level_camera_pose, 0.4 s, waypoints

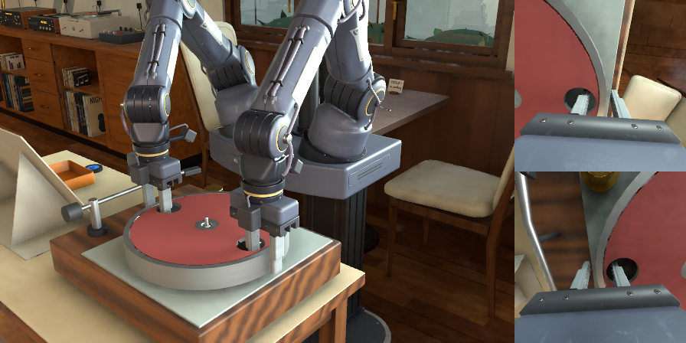R -211 481 984, 0 100 0, 74 0 -67, 38. L 0 482 793, 0 100 1, 74 0 -67, 38. Base. Camera 593, -1 37 93, 100 3 0
R447620496500600500574500433038 L500620448500600501574500433038 B500500500

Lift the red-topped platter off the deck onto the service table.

R447620496500600500574500433000 L500620448500600500574500433000
